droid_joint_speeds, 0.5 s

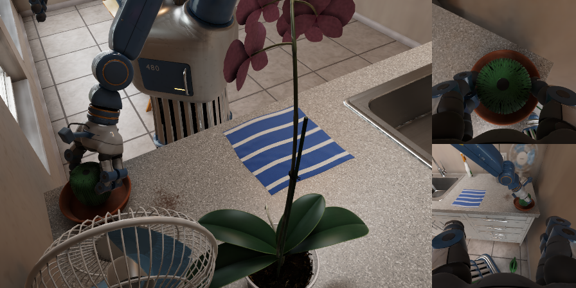R joints 11 -7 -3 146 78 40 -41, 369 -119 1199, 56 70 -44, 75 -65 -9, 115, tips 0 -72 116, 15 70 117, -15 70 117. L joints -9 58 -5 80 128 -12 -53, 688 69 982, 58 -13 -80, -22 -97 0, 63, tips 0 44 116, 15 -42 117, -15 -42 117. Torso joints 259. Camera 1030 465 1505, -67 -24 -71, -29 96 -5

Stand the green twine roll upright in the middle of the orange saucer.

[0.00, 0.00, 0.00, 0.00, 0.00, 0.00, 0.00, 0.00, 0.000, 0.000, 0.000, 0.000, 0.000, 0.000, 0.000, 0.000, 0.000, 0.00, 0.05, -0.03, -0.02, -0.02, 0.04, 0.03, 0.58, 0.000, 0.000, 0.000, -0.003, 0.000, 0.000, 0.000, 0.000, 0.000, 0.000]
